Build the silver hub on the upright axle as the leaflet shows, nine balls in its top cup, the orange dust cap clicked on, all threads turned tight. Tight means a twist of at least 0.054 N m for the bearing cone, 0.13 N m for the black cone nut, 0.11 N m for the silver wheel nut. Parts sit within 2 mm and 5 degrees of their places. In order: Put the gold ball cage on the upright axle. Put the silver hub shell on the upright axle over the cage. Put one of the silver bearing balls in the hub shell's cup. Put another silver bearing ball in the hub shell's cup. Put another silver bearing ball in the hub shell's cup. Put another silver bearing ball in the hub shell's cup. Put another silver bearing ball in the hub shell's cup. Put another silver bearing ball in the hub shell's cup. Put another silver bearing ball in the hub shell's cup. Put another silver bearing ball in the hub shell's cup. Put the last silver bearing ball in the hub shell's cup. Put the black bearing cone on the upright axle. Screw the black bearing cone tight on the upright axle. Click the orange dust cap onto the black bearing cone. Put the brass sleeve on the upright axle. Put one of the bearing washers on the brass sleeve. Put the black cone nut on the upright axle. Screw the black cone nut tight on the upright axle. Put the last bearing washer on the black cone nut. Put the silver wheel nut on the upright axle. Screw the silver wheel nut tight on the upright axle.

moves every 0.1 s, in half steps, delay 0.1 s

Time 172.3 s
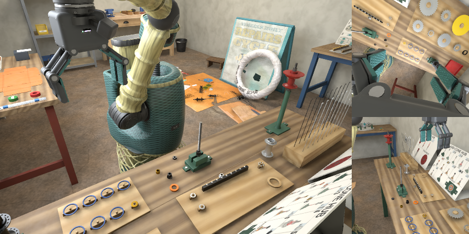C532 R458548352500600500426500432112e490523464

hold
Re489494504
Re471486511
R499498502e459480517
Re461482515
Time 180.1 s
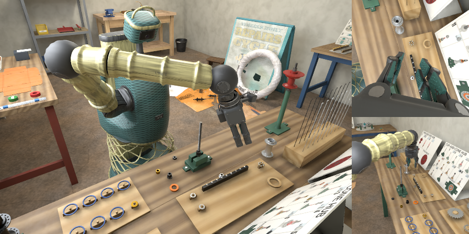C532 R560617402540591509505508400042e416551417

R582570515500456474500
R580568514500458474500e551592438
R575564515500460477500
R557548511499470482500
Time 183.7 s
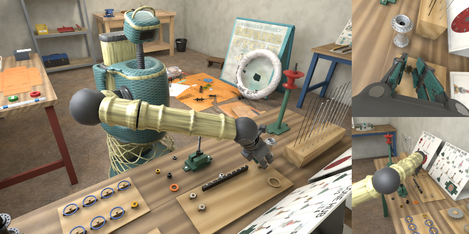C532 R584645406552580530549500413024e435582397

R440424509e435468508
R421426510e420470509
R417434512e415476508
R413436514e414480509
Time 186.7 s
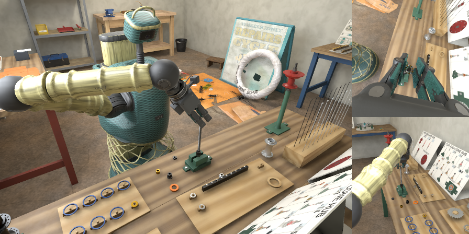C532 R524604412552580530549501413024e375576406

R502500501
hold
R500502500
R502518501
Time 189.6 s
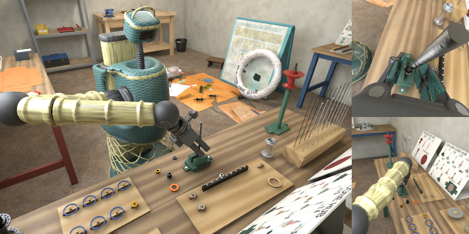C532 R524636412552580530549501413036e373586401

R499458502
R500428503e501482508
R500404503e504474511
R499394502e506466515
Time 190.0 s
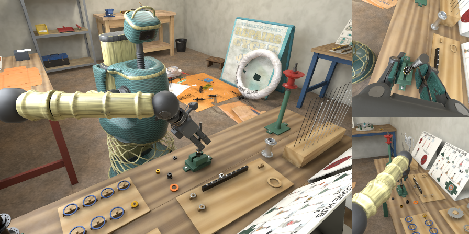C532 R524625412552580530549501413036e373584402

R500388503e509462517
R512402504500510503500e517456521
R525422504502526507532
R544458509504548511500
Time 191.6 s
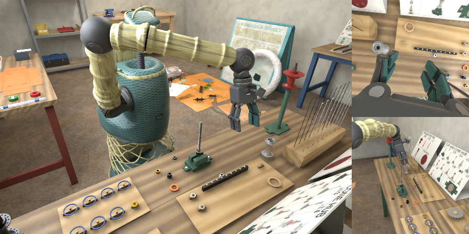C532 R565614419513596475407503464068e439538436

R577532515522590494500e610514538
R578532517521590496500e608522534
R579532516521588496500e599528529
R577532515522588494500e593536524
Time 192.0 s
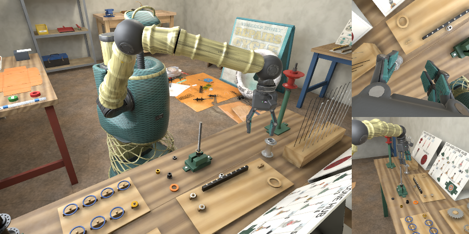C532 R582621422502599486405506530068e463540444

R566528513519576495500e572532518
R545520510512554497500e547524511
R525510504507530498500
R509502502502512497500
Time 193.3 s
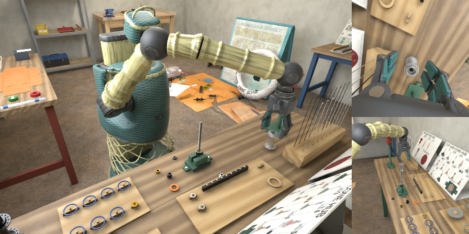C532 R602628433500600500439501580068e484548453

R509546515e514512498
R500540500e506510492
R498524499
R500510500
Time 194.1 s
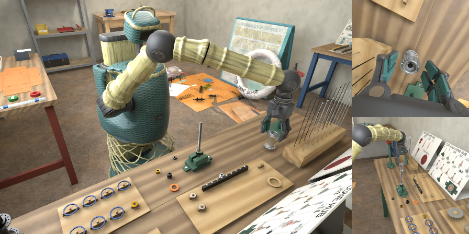C532 R605638438500600500439501580068e488550454

R500500500
hold
hold
hold
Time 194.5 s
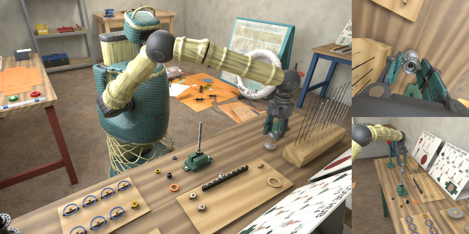C532 R605637438500600500439500580044e488550454

hold
R500500500500500500490
hold
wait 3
R497476500
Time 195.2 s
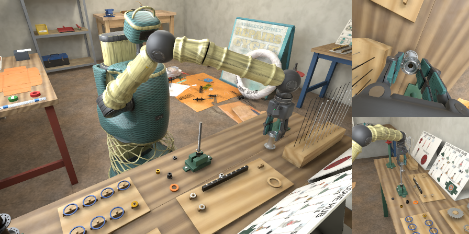C532 R605637438500600500439500580044e488550454

R491452498
R467432490
R440430479e439460490
R421434471e422458483
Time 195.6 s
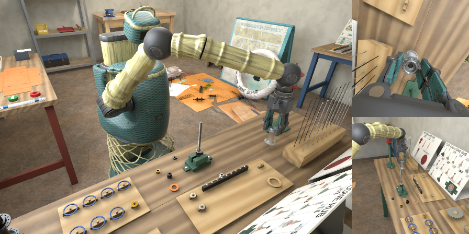C532 R602629437500600500439501580044e485547455

R415440469e417458483
R414444471e417462486
R412446470e417464489
R412446470e417468489
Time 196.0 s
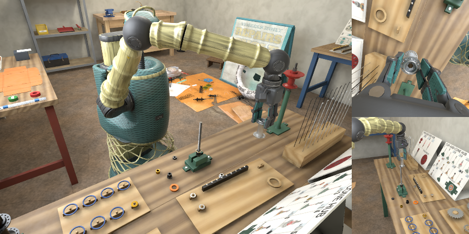C532 R585616431501600500439501580044e467538452

R412444470e417472489
R412444470e418476492
R415444469e418480495
R415444469e420482496
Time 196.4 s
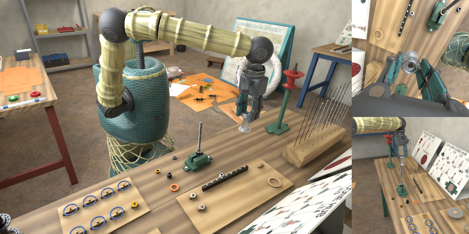C532 R566604424501600500439501580044e448531449

R412444470e421484497
R412444470e421488497
R412444470e421490497
R412446470e424492499
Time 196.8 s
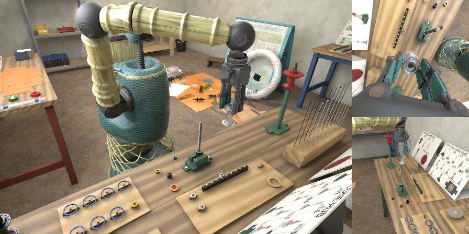C532 R547593417501600500439501580044e430528448

R413448468e424496499
R412466467e425502495
R413490468e425506492
R434508477e443508491
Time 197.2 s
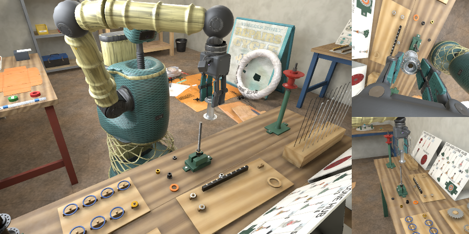C532 R529583410501600500439501580044e413527448

R460514486e465506493
R484510495e487502497
R496504499499500502500e497500500
hold
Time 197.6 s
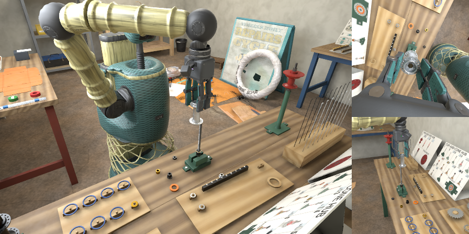C532 R519585407500600500439500580044e404528446

hold
hold
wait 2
R508500509
R516502518
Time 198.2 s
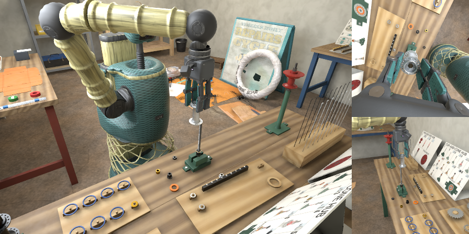C532 R519585407500600500439500580044e404528446

R523502523
R523504523
R513510515e508500499
R507516508e501504493
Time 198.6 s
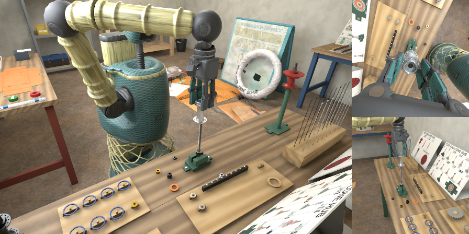C532 R523586411500600500439500580044e407527448

R502516501
R502514501
R499510502
R499508502
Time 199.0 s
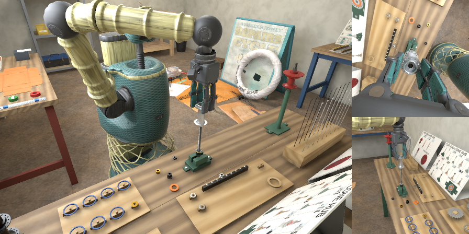C532 R523589412500600500439500580044e408528447

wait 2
R500498500
hold
R500502500
R502518501
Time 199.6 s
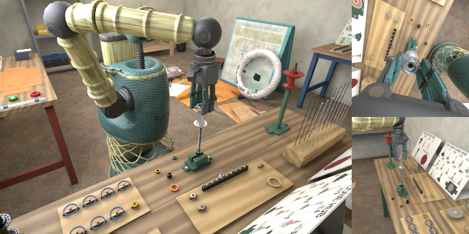C532 R523590412500600500439500580044e407528447

R502538501
R500554500e499508484
R500560500e499512482
R501564498e501510483
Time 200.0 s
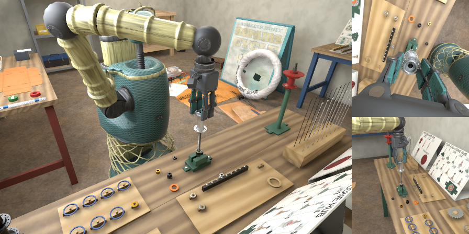C532 R523598412500600500439500580044e407528446

R501564498e504510485
R500564500e504508485
R500562500e507508485
R500552500e507508488
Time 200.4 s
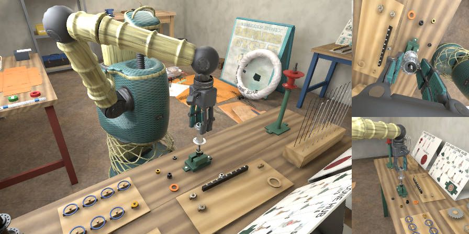C532 R523612412500600500439500580044e408531442

R500538500e505506491
R500520500
hold
hold
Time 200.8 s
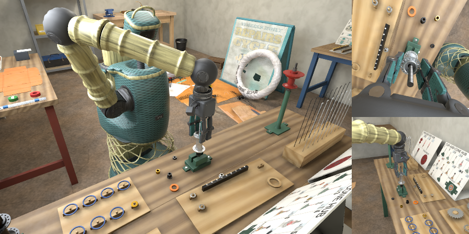C532 R523619412500600500439501580044e409532440

R500510500
R500514500
R500518500
R500512500
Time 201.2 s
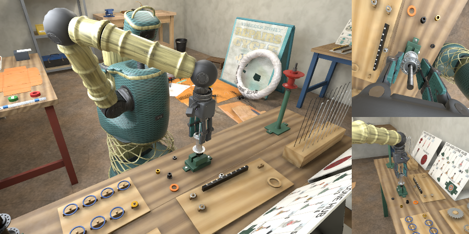C532 R523621412500600500439500580043e410532440

R500498500
hold
hold
hold
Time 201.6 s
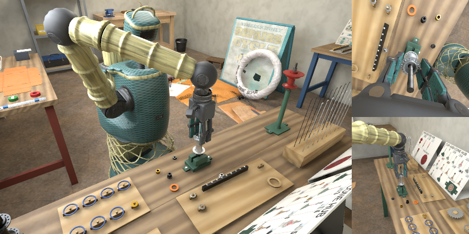C532 R523622412500600500439500580043e410532440

hold
hold
R500500500500500500513
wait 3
R502498501
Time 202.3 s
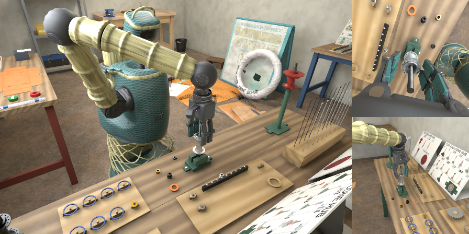C532 R523622412500600500439500580056e410532440

R502480501
R499454502
R498426503e489490517
R498408499e488490519
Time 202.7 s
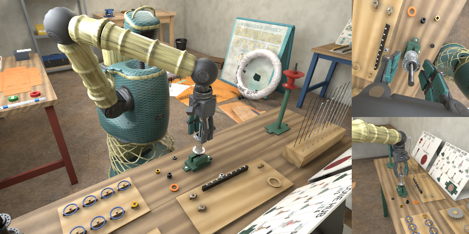C532 R523617412500600500439500580056e409531442

R486436476500498500500e482500501
R469478448500494500460e473514479
R467528429500490500460e479528461
R481560424500488500460e494534452
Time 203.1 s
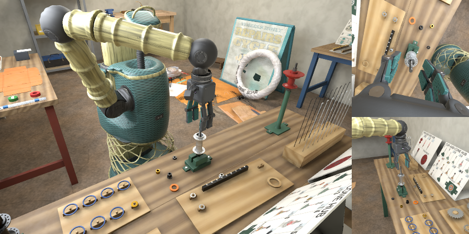C532 R520604407501600500438501578055e405531442

R502578433499488502475e514534450
R515584435499490502500e529534449
R520586439500490500500e535536451
R522588439500490500500e535540451
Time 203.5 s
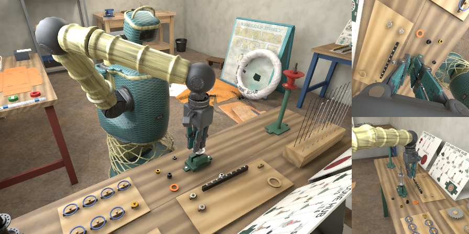C532 R519619392500600500431500573013e407538431

R521586440498490499500e536540454
R521582443498490499500e533540457
R516564457498492499500e526532467
R512542471498494499500e517522478
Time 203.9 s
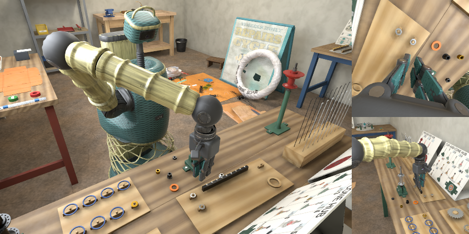C532 R523638379500600500426500567013e415547421

R507520485e509510489
Re502504497
hold
hold
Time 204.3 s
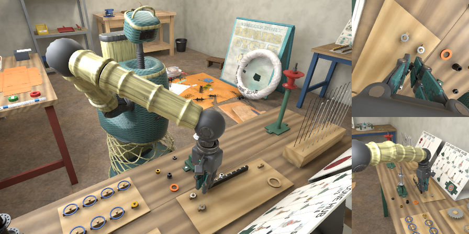C532 R525644374500600500424500565013e417550418

hold
hold
R501508506
R501516508
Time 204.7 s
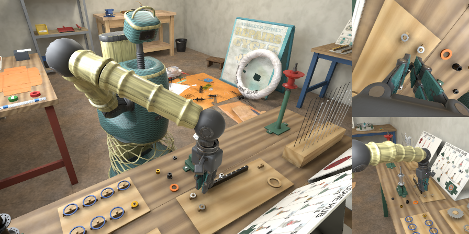C532 R525644375500600500424500565013e417550418

R501516506
R500508500
R500502500
hold
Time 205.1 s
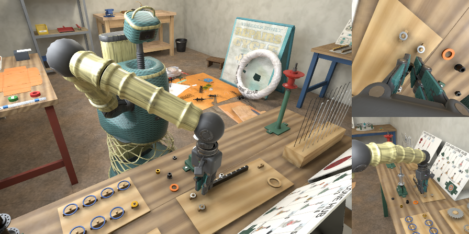C532 R525647375500600500424500565013e417550418

R500500503500500500494
hold
hold
R500498500
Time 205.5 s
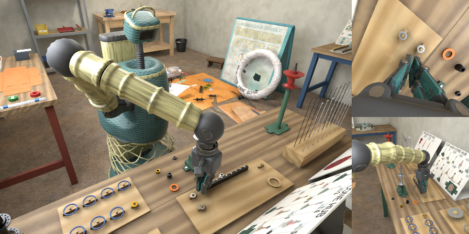C532 R525647376500600500424500565006e417550418

R500498500500500500497
R500500500
R500504500500500500507
hold
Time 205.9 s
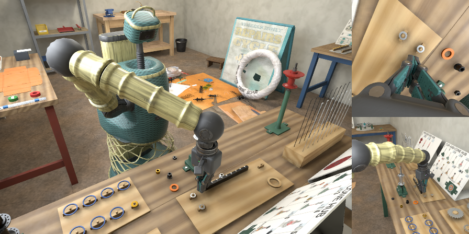C532 R524646376501600500424501565000e417550418

hold
R501504498499500502500
R500502500
hold
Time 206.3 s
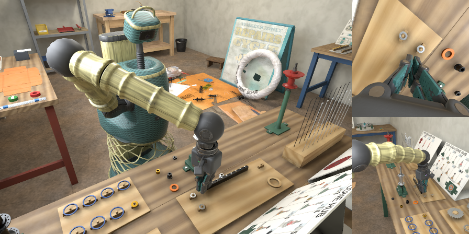C532 R524647376500600500424500565004e417550418

R500502500500500500497
R500500500
hold
R500502500500500500507
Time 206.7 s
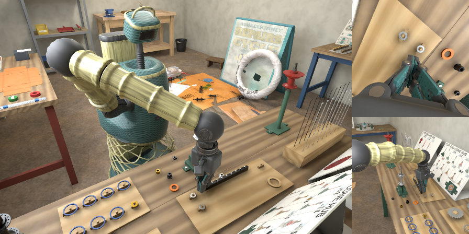C532 R524646376500600500424500565000e417550418

hold
hold
R502498501499500502500
R502494501499500502509
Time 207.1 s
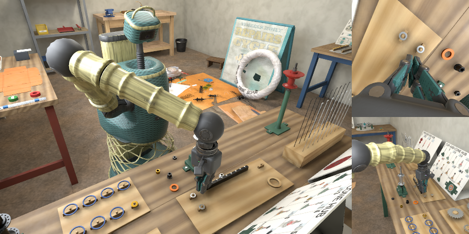C532 R524646376500600500424500565004e417550418

R501490498
R500490497
R501494498
R502496501
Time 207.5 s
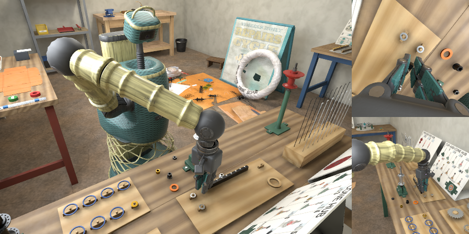C532 R524645375500600500424500565013e418550418

hold
hold
R500500500
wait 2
R500510500
R500518500
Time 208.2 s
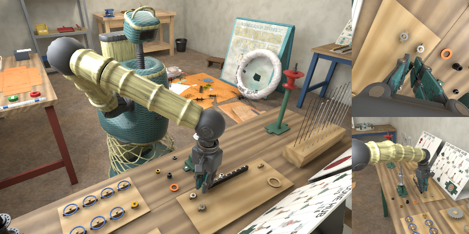C532 R525645375500600499424500565013e418550419

R500516500
R500508500
R502504501500500500494
hold
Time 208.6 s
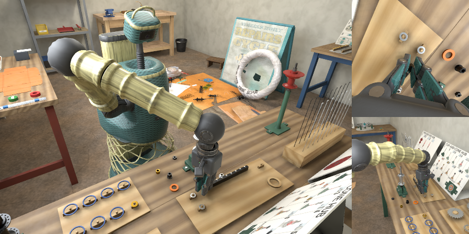C532 R525647375500600499424500565013e418550418

R500504500
R500504500500500500497
hold
hold
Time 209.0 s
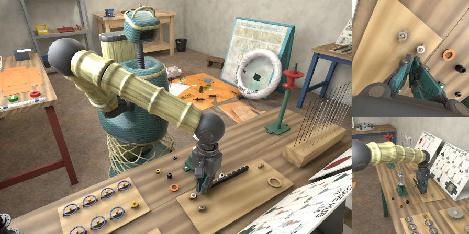C532 R525647375500600500424500565005e418550418

hold
hold
R499480502e493496502
R497454508e486488512
R490426525498504499500e476472527
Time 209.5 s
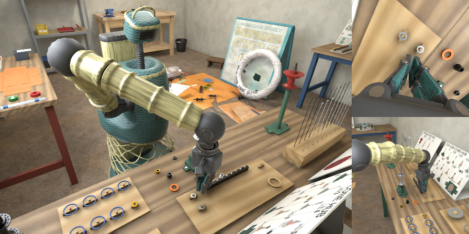C532 R524645375500600500424500565005e418550418

R482414542500508500500e469462539
R478410554500510500500e464460546
R475416559500510500500e462462546
R471428566502510501500e460464545
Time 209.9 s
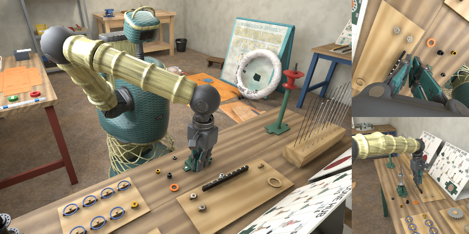C532 R521629383500600499427501569005e411543426

R470438571502510501500e460466545
R476460557e470476535
R483478538502504501500e481486521
R494492518e493494509
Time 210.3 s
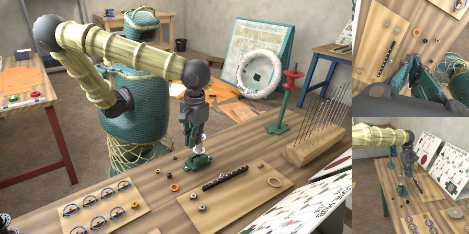C532 R516616396500600499432501573005e403536435

Re499498502
hold
R500500500
hold
